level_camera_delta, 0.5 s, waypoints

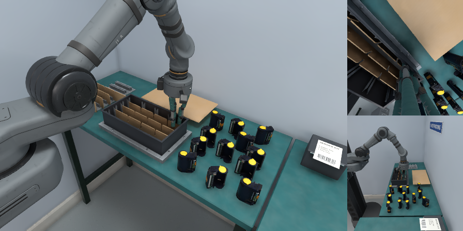R 28 548 724, -1 100 1, 58 0 81, 14. Base. Camera 613, 2 58 81, 100 -4 0

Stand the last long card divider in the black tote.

R495465505499500500500 B500500500
